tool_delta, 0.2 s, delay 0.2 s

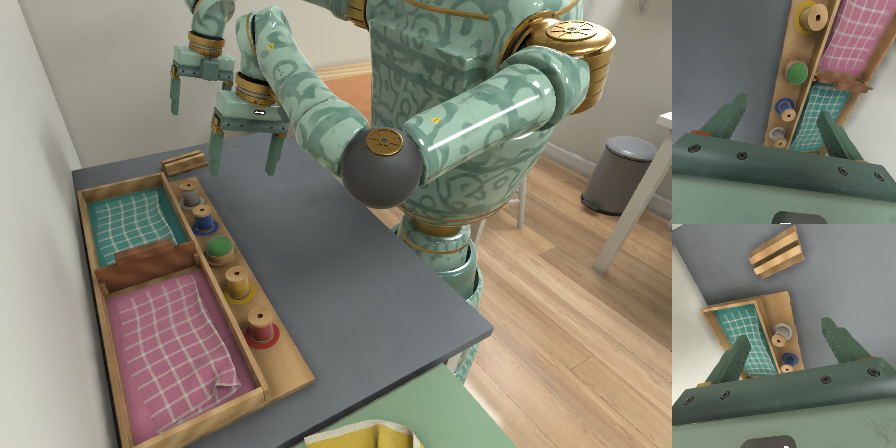R -279 368 858, -22 97 -12, 84 25 49, 90. L -144 366 623, -23 97 -12, -84 -26 -48, 90. Base. Camera 545, 2 61 79, 100 -4 0

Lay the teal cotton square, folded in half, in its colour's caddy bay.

R501500499499500500500 L500499500501500500500 B500500500
